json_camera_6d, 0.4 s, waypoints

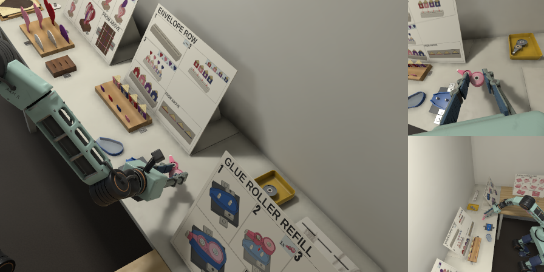R -81 100 1265, 44 -4 90, 82 44 -38, 39. Camera 1055, 5 -70 -71
{"arm": {"position": [-0.081, 0.100, 1.265], "rotation": [0.378, -0.897, -0.228, 0.815, 0.440, -0.377], "gripper": 0.039}}

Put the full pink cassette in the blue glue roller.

{"arm": {"position": [-0.138, 0.117, 1.256], "rotation": [0.199, -0.964, -0.175, 0.963, 0.226, -0.149], "gripper": 0.030}}
